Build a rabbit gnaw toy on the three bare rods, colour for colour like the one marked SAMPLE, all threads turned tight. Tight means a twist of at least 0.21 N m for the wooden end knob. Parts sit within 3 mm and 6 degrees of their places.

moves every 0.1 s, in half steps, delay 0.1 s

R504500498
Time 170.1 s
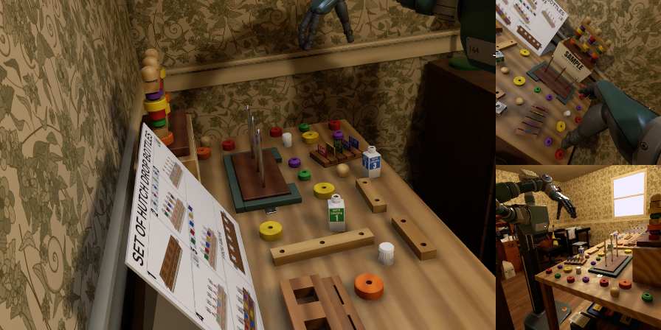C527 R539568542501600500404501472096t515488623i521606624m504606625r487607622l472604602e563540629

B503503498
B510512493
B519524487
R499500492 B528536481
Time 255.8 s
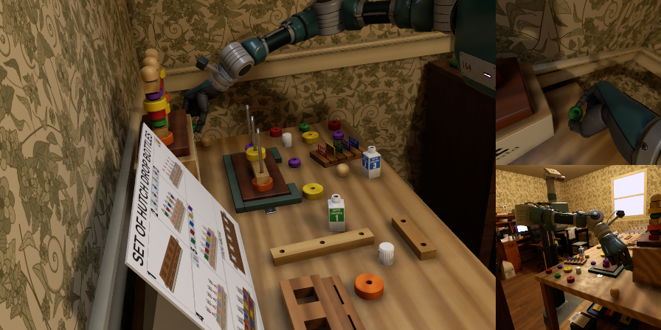C527 R449617549472591470425499566016t515523624i515565625m506544565r491541557l479540552e549559594

R589434406501494498500
R581432401500494497500
R575434392500492497500r500501499l500501500e479472470
R573436388500490497500e473468459
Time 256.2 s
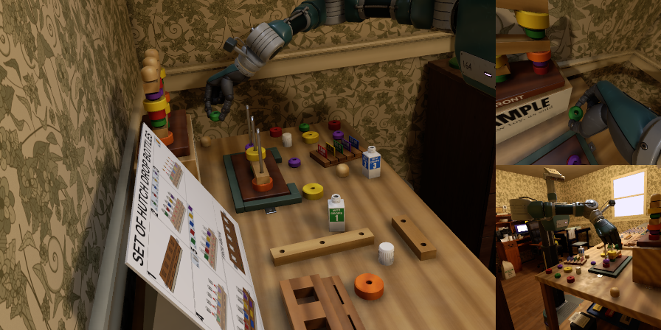C527 R469602528473591469423499564017t515523624i515565625m506545563r490542557l478541551e549552594

R576446387501492498500e471468452
R582458389500494500500e470474446
R588476398500496500500
R587492413
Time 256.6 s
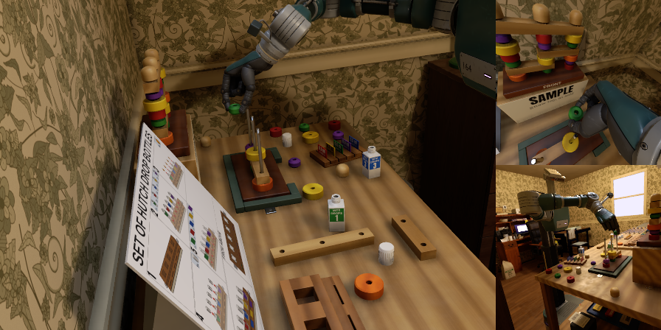C527 R481593509475591468420499560017t515523624i515565625m506545563r490542556l478542551e544547586

R572502438
R551508460
R526506481
R510502493501498498500
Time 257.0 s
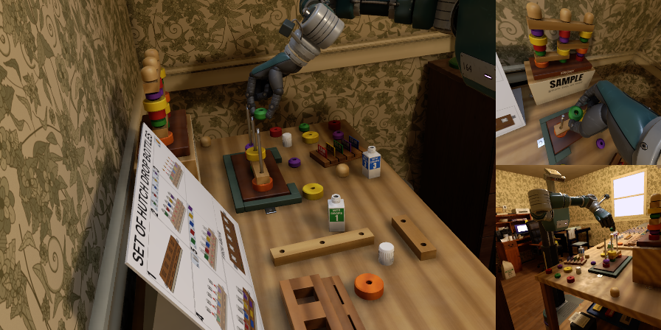C527 R495592495475591468420499560017t515523624i515565625m506545563r490542556l478542551e539546577

hold
hold
R492500487
R483502476
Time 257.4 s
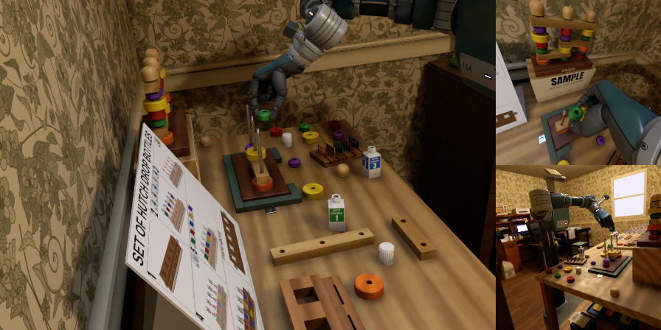C527 R496593494476591468419500559017t515523624i515565625m506545563r490542556l478542551e539547577

R481504472e490500476
R485504477e492498480
R492504487e495502489
R499510494e498508499
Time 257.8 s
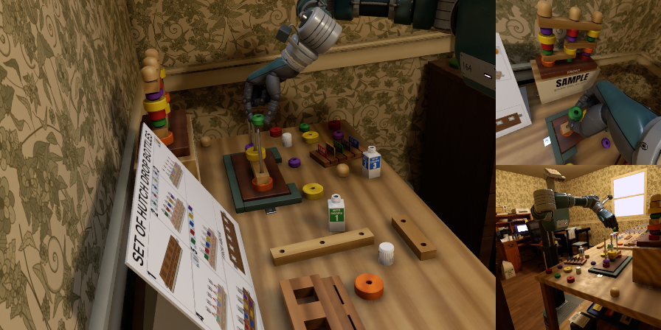C527 R492594490476592468419500559017t515523624i515565625m506545563r490542556l478542551e537547572

R503516500e500506500
R503524500
R501544498
R502566497
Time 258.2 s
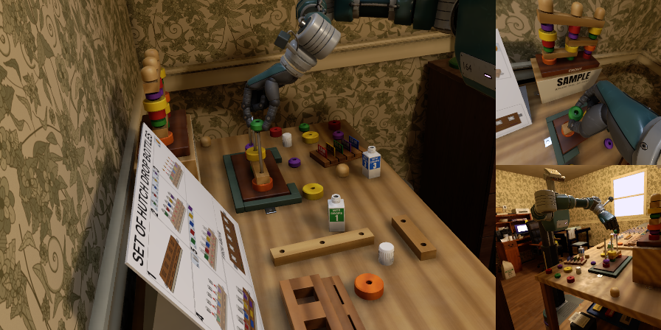C527 R492597490476592468419500559017t515523624i515565625m506545563r490542556l478542551e537548572

R501578498
R501578498
R503578500e499538494
R503574500e499530494
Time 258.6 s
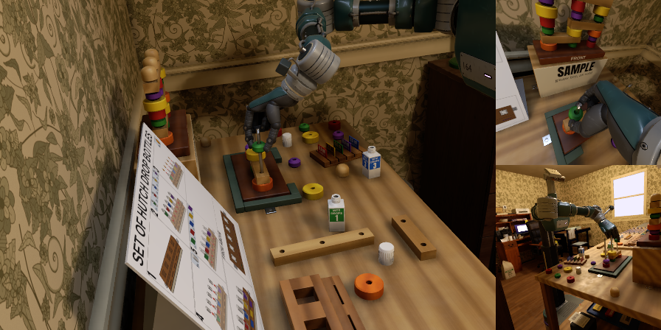C527 R492611489476592468419500559017t515523624i515565625m506545563r490542556l478542551e536556571

R501552498
R502528497
R502508497
hold
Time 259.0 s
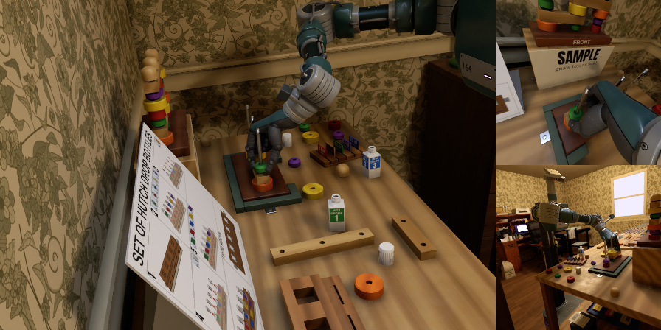C527 R492622489476592468419500559017t515523624i515565625m506545563r490542556l478542551e536561570

hold
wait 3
R502500501
hold
hold
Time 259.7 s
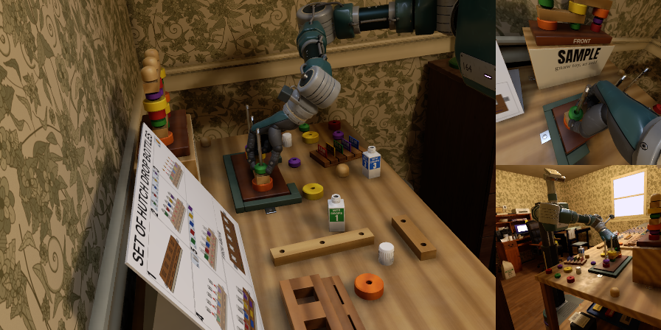C527 R492623490476592468419500559017t515523624i515565625m506545563r490542556l478542551e536561570

hold
Rt500509498i501492498
R501502498t500503499i500497499
R501500498t500499500i500501500
R504498498t500499500i500501500
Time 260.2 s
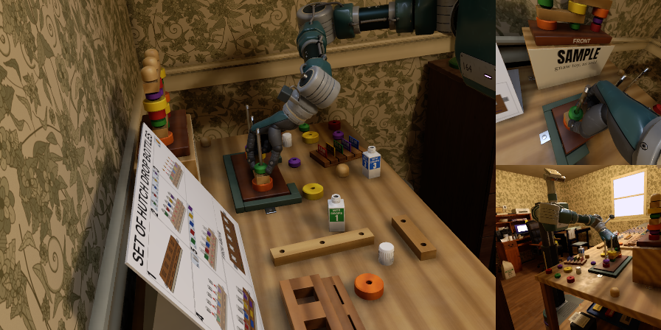C527 R492623490476591468419500559018t515522624i515565625m506545563r490542556l478542551e536561570

R515486503t500498500i500502500
R531476508500496500500t500498500i500502500
R559466500500484500500t500495500i500507500m500500502r500499501l500499501
R587464486500468500500t500490500i500513500m500499505r500497503l500500503e510480524
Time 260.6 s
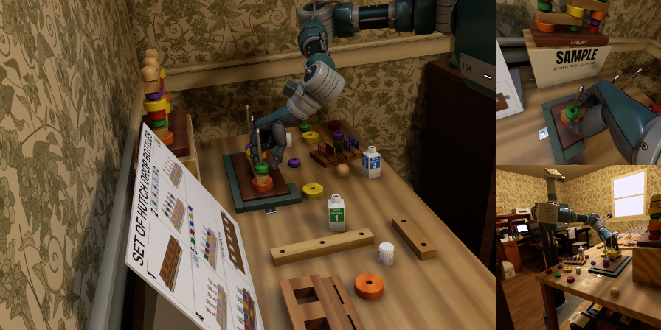C527 R496620491477592467418500557022t515520624i515569625m506545563r490542556l478542551e537560572

R602468460503452500500t500486500i500517500m500500506r500498506l500499504e504474518
R602478440503440500500i500513500m500500506l501497504e501482498
R590486419504432498500t500495500m500500505r500500503l501498504e493488485
R573488405503428500500m500499504r500500502l501499504e491486471
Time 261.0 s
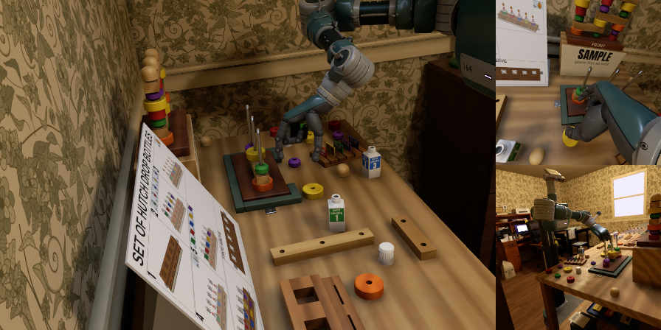C527 R516614482489592462403500526044t515507624i515586626m506544570r490540562l478539556e538556575

R556494395504424501500m500499503r500500502
R542498390504422501500r500500502
R530500386503422500500r500500502l500500501e486484443
R522500383503420500500r500500502e486476433
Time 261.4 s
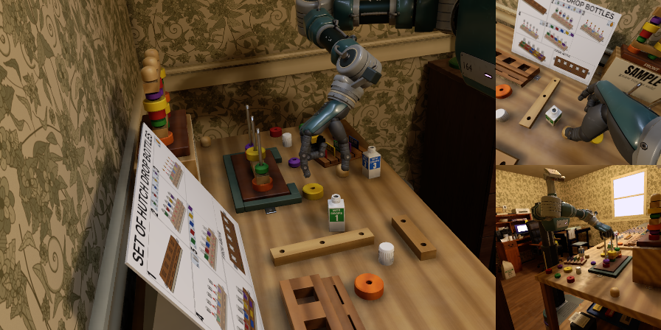C527 R527614461510593465404500473044t515506624i515587626m506543574r490540564l479539559e535554567

R519502381502420501500e488472417
R516502381502422501500e491476403
R512502388500430503500
R508502393500436503500
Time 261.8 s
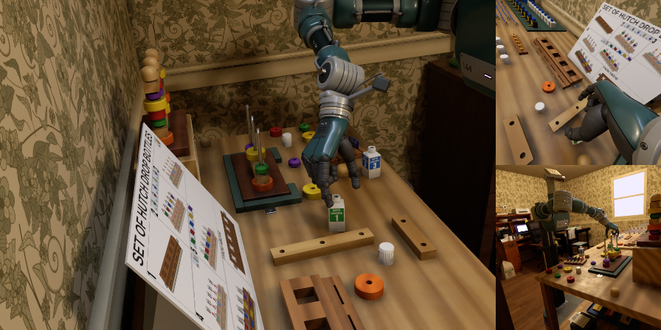C527 R531614438526594477432501427044t515506624i515587626m506543574r490540566l479539560e532548550

R510506394500440503500
R512512388499440502500e515592390
R513524389499440502500
R513542396499446502500
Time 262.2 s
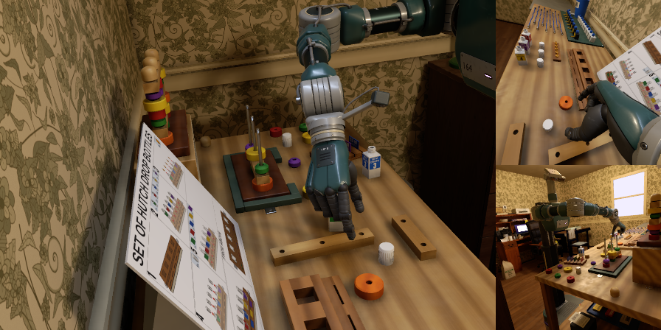C527 R532616416532594490469501405044t515506624i515587626m506543574r490540566l479539560e533556529

R513552416498456503500
R511554451498470503500
R506540482499482504500
R501520498
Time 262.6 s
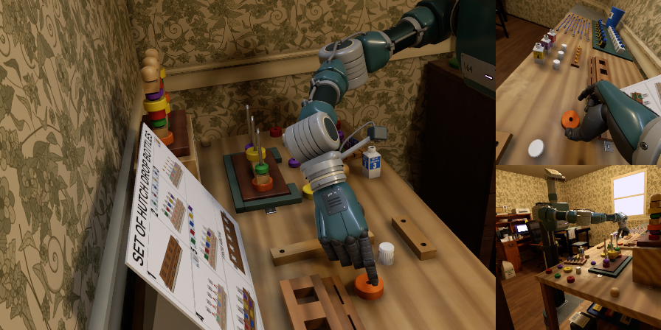C527 R534627402533594499497500400044t515506624i515587626m506543574r490540566l479539560e543573503

hold
hold
hold
hold
hold
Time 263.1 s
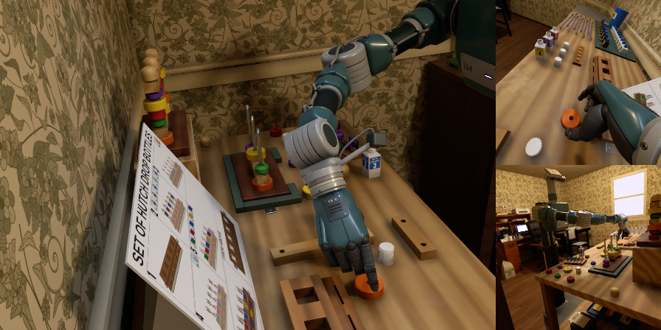C527 R534628402532595499498500400044t515506624i515587626m506543574r490540566l479539560e544573503

R500498503
hold
R500498503
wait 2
R505520503t500504500i500496500
R505540506
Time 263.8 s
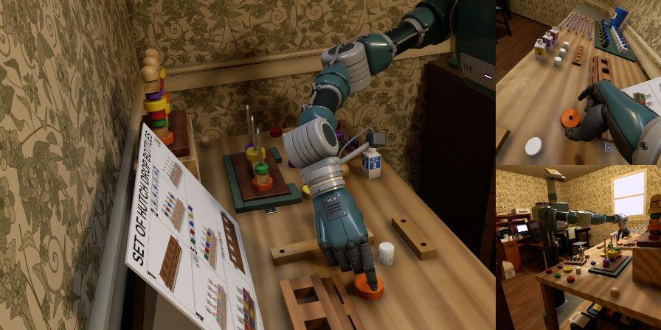C527 R534628402532595499498500400044t515506624i515587626m506543574r490540566l479539560e544573503

R505548506t500504500i500496500
R502540504t500504500i500496500
R503526502t500504500i500495500
R504514501i500495500
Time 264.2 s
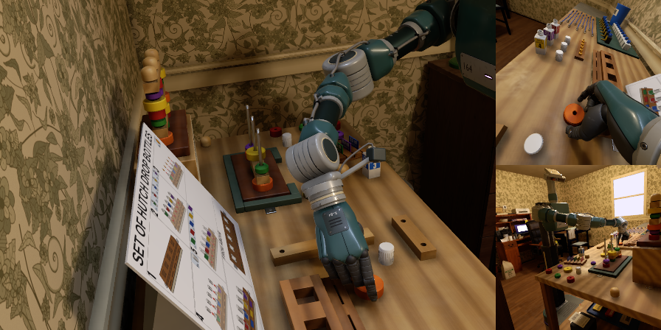C527 R534636403532595499498500400037t515511624i515582626m506543574r490540566l479539560e545578503

R503504500t500503500i500495500
Rt500504500i500494500
Rt500504500i500494500
Rt500499500i500497500
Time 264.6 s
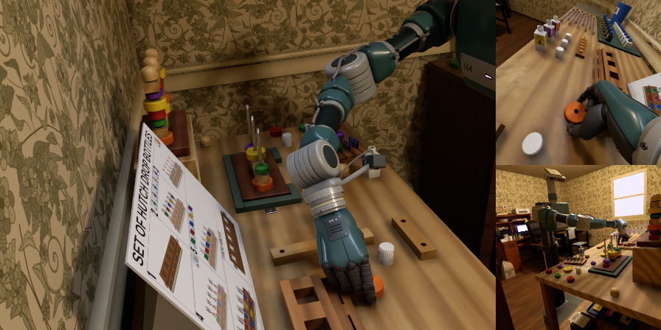C527 R534638403532595499498500400030t515515624i515576626m506543574r490540566l479539560e546579503

Rt500504500i500495499
Rt500509499i501492498m500500497r500501498l500500498
R502498504t501513498i502489498r500500497l501500497
R501486506m500500497r500500497
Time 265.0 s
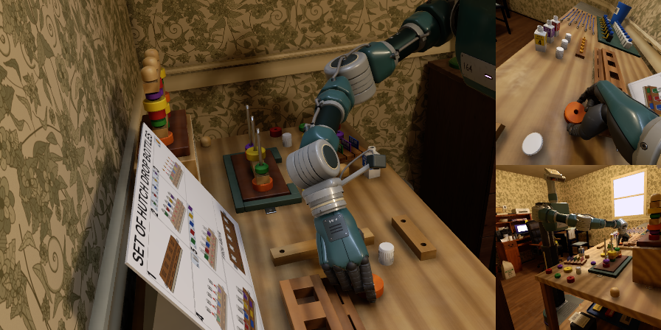C527 R534638403532595499498500400028t515515624i515573625m506543572r490540565l479539559e546579503

R499472509t501513498i501488498m500500497r500500497l501501497e489482509
R495458521m500500497r500500497e479472526
R488448541m500500497r500500497l500500498e469470547
R479440566498504499500m500500497r500500497l500500498e458472573
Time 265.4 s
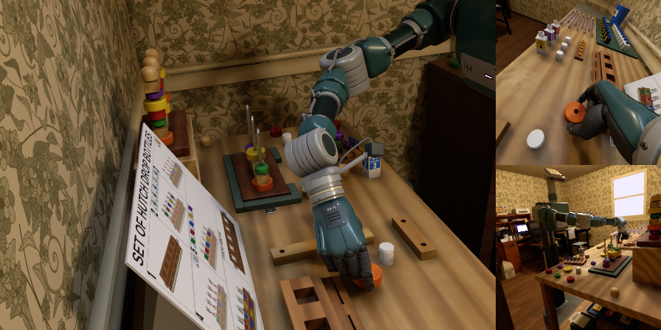C527 R534632405532595499498500400027t515517624i515574625m506543568r490540561l479540555e543576506

R473436586498508499500e454466595
R464438605501512498500m500500497r500501497l500501498e458462613
R460440617501512498500e469466623
R457442625501514498500e478468627
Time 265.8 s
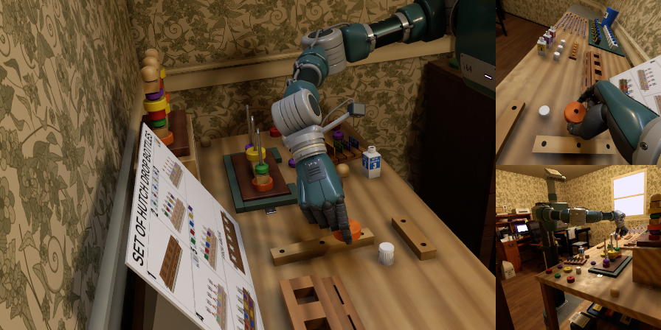C527 R527620423532595497492500400027t515517624i515574625m507543565r490541558l479540553e535569525

R455446628500516500500m500501498r499501499l500501499e488470627
R453448627500518500500e500470628
R452448625501520498500e508472616
R451448623501520498500m500501500r500502499e517474613
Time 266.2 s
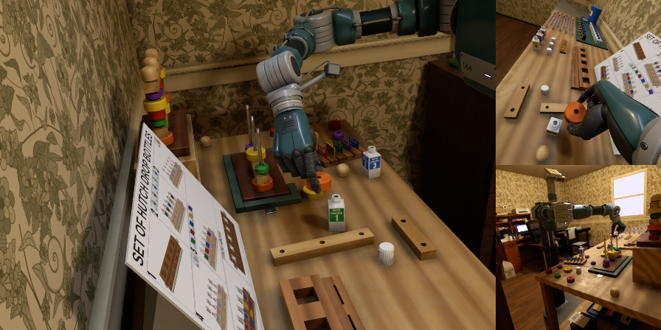C527 R518609449531595493480499402028t515517624i515574625m507544563r490542557l478542552e532562551

R450446621501520498500e523476602
R450446621500520500500e527476596
R447442619500522500500
R445446618501522498500
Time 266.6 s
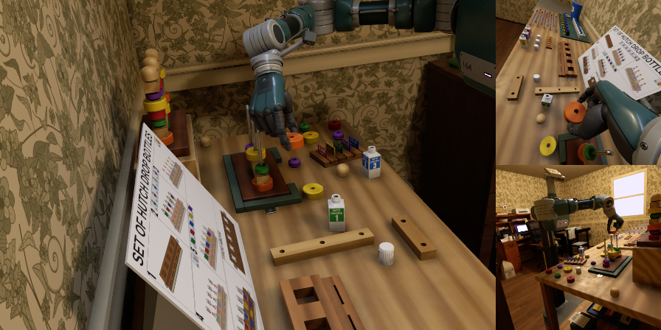C527 R508598474530595488466499406028t515517624i515574625m506545563r490543556l478542551e537556573

R442448618501520498500
R441460620503518500500
R440472622502518501500
R439488623500518500500e532496548
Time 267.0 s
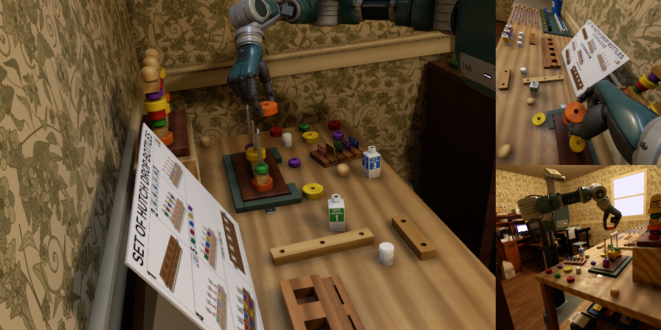C527 R496589499528595484453500412028t515517624i515574625m506545563r490543556l478542551e545554588

R440502624500516500500e528496540
R445512618500514500500
R451516605502510501500
R463516579502508501500
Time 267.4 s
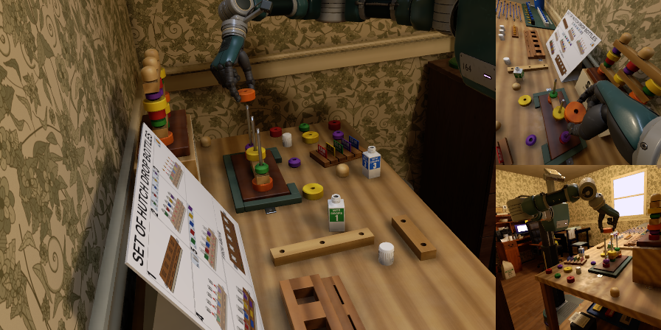C527 R484590524527594480443499418028t515517624i515574625m506545563r490543556l478542551e551554597

R477512552
R490506525
hold
hold
